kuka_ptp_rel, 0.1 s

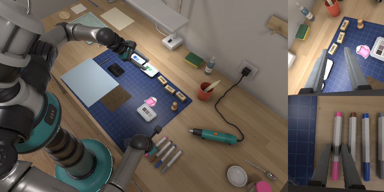R joints 60 25 -91 90 -130 57 30, 441 16 15, 29 26 -92, 68 -73 1, 21. L joints -20 61 25 138 -132 77 12, 379 335 230, 67 5 -74, -22 -94 -27, 34. Torso joints 247. Camera 406 -288 975, -3 52 -86, 100 5 0

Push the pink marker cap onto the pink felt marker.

R: PTP_REL {A1 0.75, A2 0.67, A3 0.61, A4 1.52, A5 0.63, A6 1.06, A7 0.37}
